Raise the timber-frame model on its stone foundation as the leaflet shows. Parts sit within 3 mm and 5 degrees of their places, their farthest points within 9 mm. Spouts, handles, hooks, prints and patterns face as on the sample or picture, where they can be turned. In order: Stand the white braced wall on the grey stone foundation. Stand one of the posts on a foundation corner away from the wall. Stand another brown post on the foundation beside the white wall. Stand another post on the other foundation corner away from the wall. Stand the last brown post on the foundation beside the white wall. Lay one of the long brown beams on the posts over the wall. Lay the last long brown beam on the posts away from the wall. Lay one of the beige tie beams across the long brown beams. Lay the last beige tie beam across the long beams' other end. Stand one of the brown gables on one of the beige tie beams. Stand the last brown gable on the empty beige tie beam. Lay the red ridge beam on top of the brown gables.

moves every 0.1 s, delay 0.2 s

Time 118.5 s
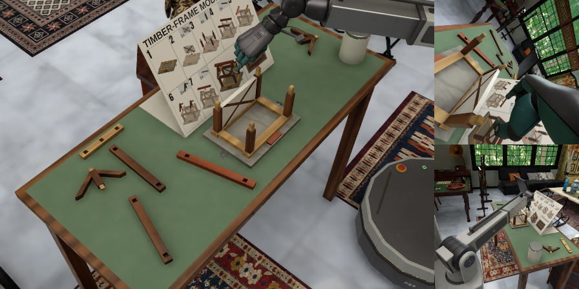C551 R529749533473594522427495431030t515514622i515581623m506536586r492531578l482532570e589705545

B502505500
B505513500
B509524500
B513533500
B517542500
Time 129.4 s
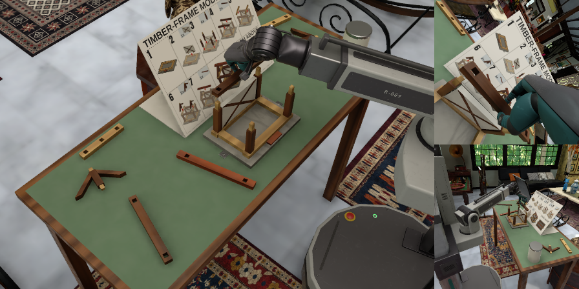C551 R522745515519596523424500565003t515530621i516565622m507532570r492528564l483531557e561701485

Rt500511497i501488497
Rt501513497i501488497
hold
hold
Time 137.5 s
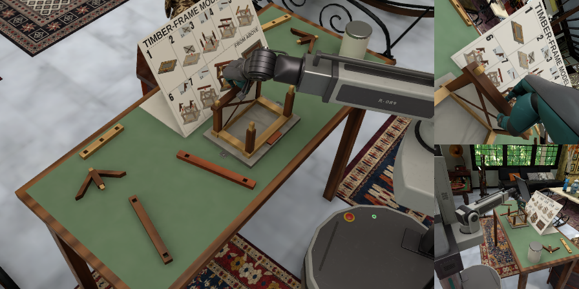C551 R523759516521595524425500566018t515523621i515577623m507534575r492529569l483532560e560714484

R488486486498494500500i500502500m499502507r500501503l499500505
R481488477497490500500t500498500i500499500m500503506r500501503
R475492469496486500500i500498500m500501503r500501503l500501502
R470497463495484500500i500498500m500501502l500501504
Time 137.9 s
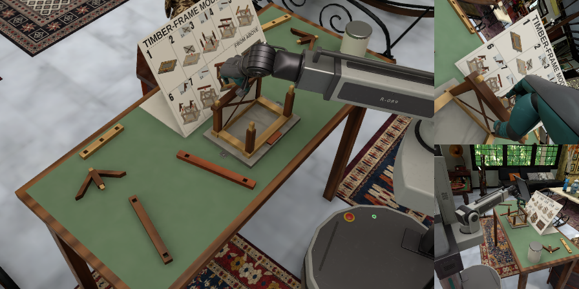C551 R518753508518596524418501557031t515514622i515584623m506536586r492531576l482532567e558709481

R468500460495483500500
R468503457495482500500
R468505455494481500500
R468508455494481500500
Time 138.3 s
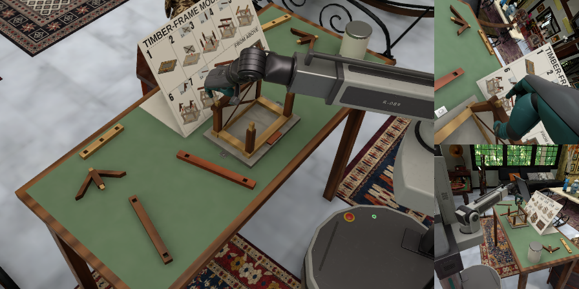C551 R505753491513597521406505535030t515514622i515582623m506536587r492531578l482532570e551707474

R469509455494482500500
R469510455495483500500
R470511454495483500500
R471512454495483501500
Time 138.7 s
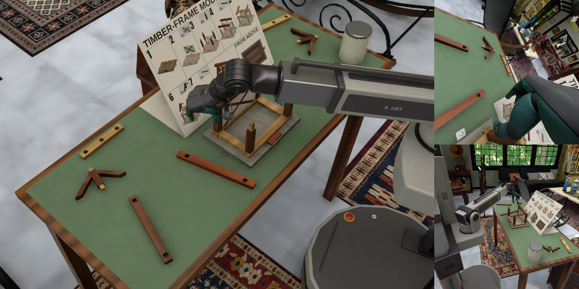C551 R493756475509598518401507513030t515514622i515582623m506536587r492531578l482532570e541708466

R472513454494484501500
R472515455494485501500
R473516455495485500500
R473517454495485501500
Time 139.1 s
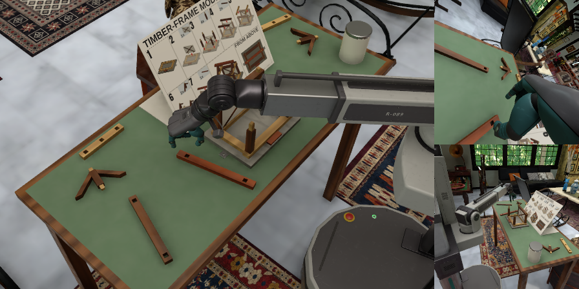C551 R482761455505599513401506489030t515514622i515582623m506536587r492531578l482532571e531712458

R474519454495485501500
R475520455495486501500
R476521455495487501500
R477523456495488501500
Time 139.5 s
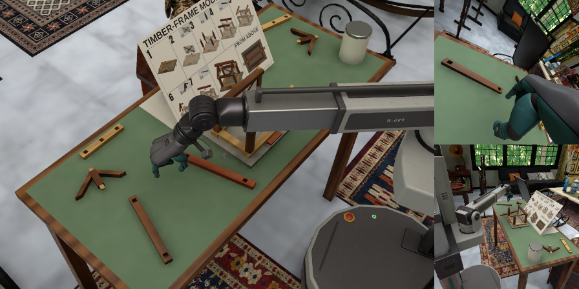C551 R470769434502600507406504466030t515514622i515582623m506536587r492531578l482532571e520718448

R478523458495488501500
R481522464495490501500
R485518471496492501500
R490513481498495501500
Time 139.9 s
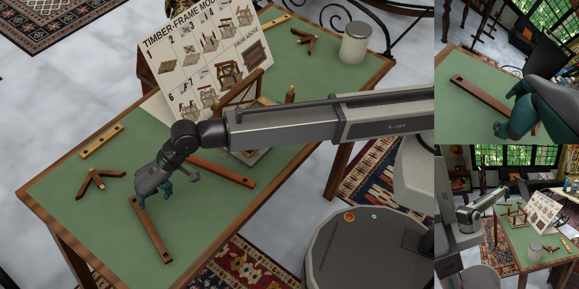C551 R462777417500600501412501452030t515514622i515582623m506536587r492531578l482532571e509726439

R494508490
R497504496499499500500
hold
hold
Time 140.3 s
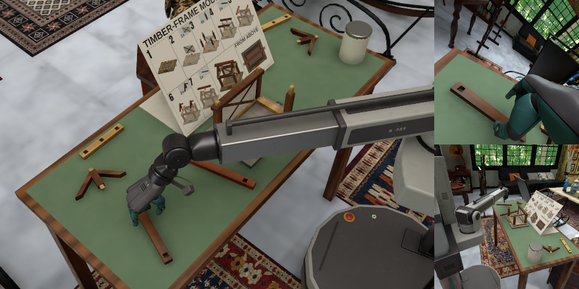C551 R460780413500600500414500449030t515514622i515582623m506536587r492531578l482532571e506730435

hold
hold
R500507501t500502500i499494500
R500513501t500506500i499491500
R500519501499500501500t500509500i500488500
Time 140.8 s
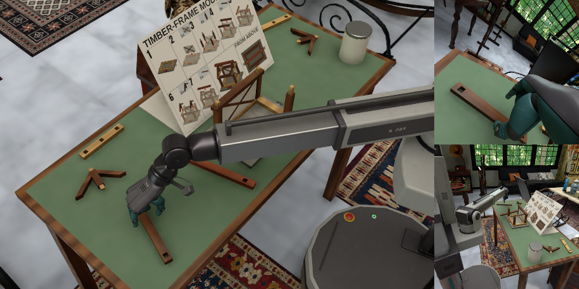C551 R460780413500600500414500449030t515514622i515582623m506536587r492531578l482532571e506731436

R501522500t500509500i500488500
R501521501t500507500i501489499
R500517501i500496500
R499512501t500505500i500497500
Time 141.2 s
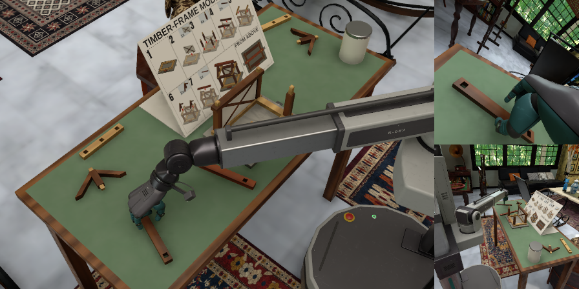C551 R460788413499600499414498449015t515522622i515568623m506536587r492531578l482532571e507738436

R499507500t500508500i500504501
Rt500505500
hold
R499501501t501503498i501493499m500500499r500500499l501500500
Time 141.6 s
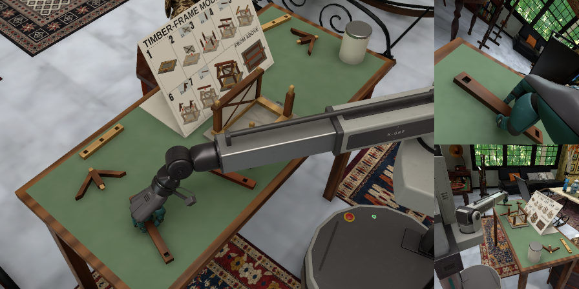C551 R460792413499600499414498449007t515529622i515567623m506536587r492531578l482532571e507741436

Rt501508497i501487498m500498496r500499496l501499497
Rt501511496i502484497l502499496
Rt501512496i502487497m500498496r500499496
Rt501513496m500498496r500499496l502499496
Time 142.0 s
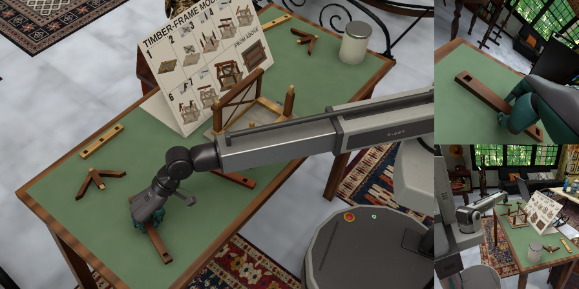C551 R460792413499600499414498449005t515530622i516564623m506536585r492531577l482532569e507741436

Ri501489498m501498496r500499496l501499496
Rm501499496r500499496
Rm500499496r500499496l501499496
Rt502511497m500499496r500499496l501500496
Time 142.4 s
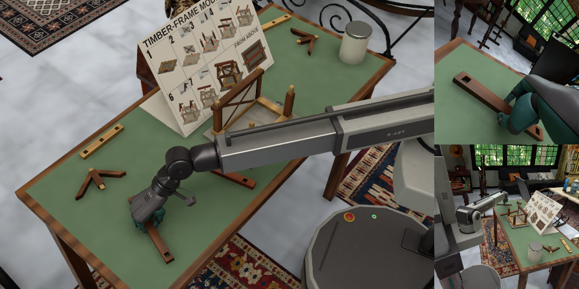C551 R460792413499600499414498449003t515530621i516564623m507533580r492530573l483530564e507741436

R500496501m500499496r500499496
R501490502500501499500m500499496r500499496
R504483506500504498500t501512496m500499496r500499496l500501498
R508478511501506498500
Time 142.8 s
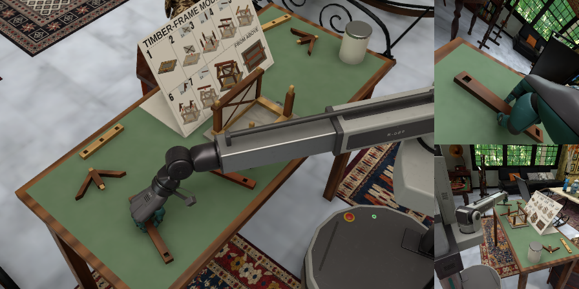C551 R460791413499600499414498449003t515529622i516563622m507532575r492528569l484530559e507739436

R514475518501510496500m500500497r500500497
R519474524501514495500
R522473529501517495500
R524475530502518496500
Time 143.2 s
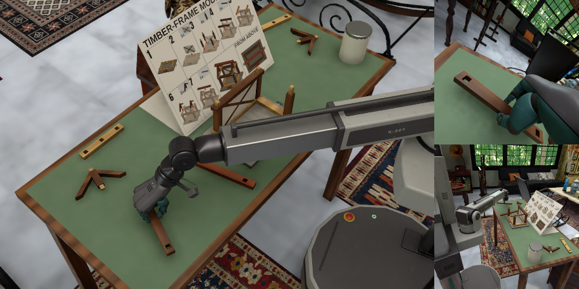C551 R465782418503600500409503459003t515529622i516563622m507532572r492528566l483531557e513729439

R524476530502519496500t501513496m500501499r500501498
R523478530502519497500
R523478530502519497500
R523479529502519498500
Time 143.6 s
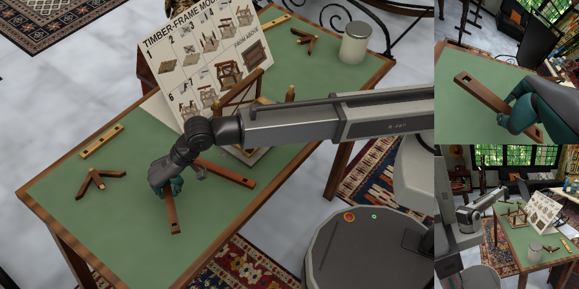C551 R476771431508600500402508484003t515529622i516563622m507532570r492528565l483531557e524719444

R523479529502520499500
R522479529502520500500
R522480529502519501500
R522481528502519501500
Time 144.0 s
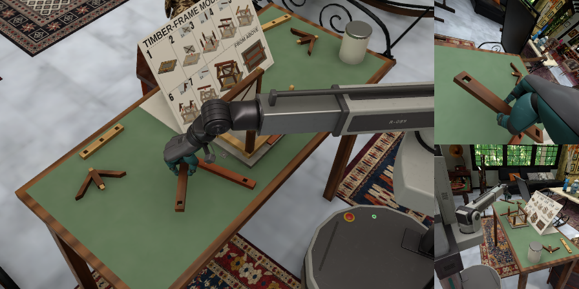C551 R486762442510600499401510512004t515529622i516563622m507533570r492529565l483531557e534712448

R522481528502519502500
R522481527502520503500
R522482527502519503500
R521483525502518503500
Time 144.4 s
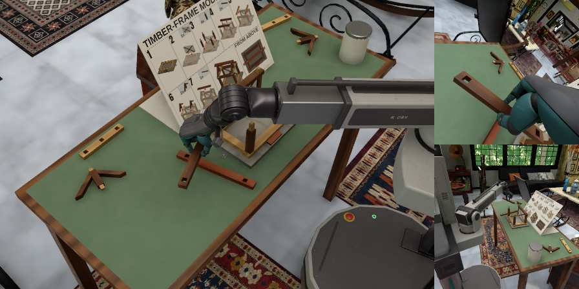C551 R495754454506600499408506539004t515529622i516563622m507533570r492529565l483531557e544706451

R518485522501516503500
R514489517501513503500
R509493512501509502500
R504496507501504501500
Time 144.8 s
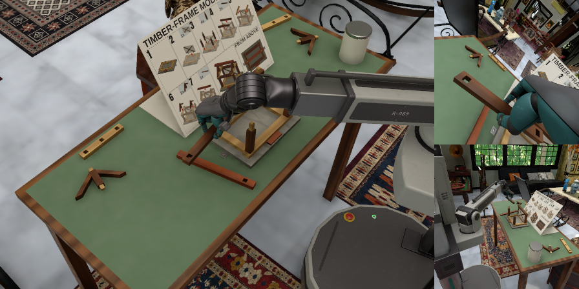C551 R504747463501600499420502560004t515529622i516563622m507533570r492529565l483531557e552702454

R501498503501502500500
R500500501
hold
hold
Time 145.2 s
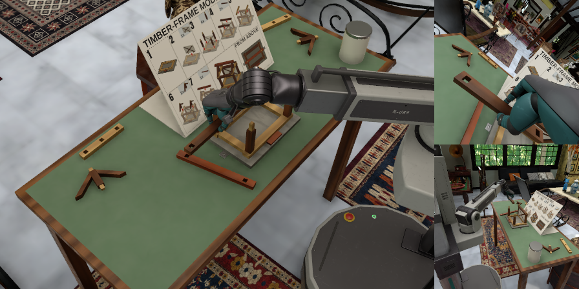C551 R506745466499600500424499565004t515529622i516563622m507533570r492529565l483531557e553701454

hold
B497494500
B491484500
B485472500
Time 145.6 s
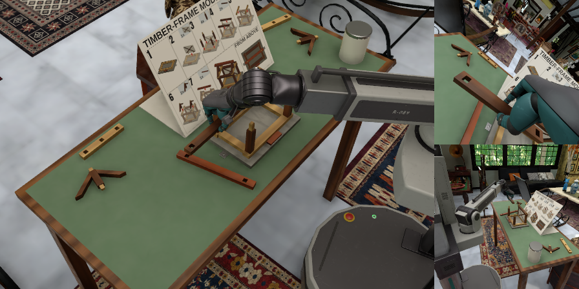C551 R506746466500600500424500565004t515529622i516563622m507533570r492529565l483531557e554701454

B480463500
B475455501
B472450501
B472449501
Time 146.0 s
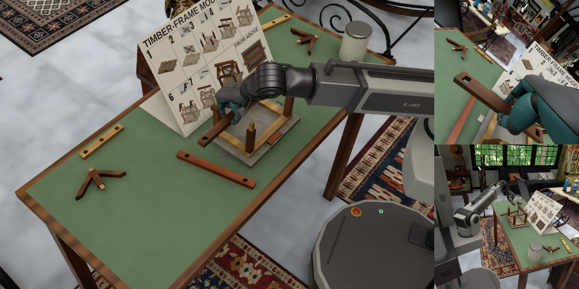C551 R519746476500600500424500565004t515529622i516563622m507533570r492529565l483531557e568701464

B473450500
B474453500
B478460500
B481467498
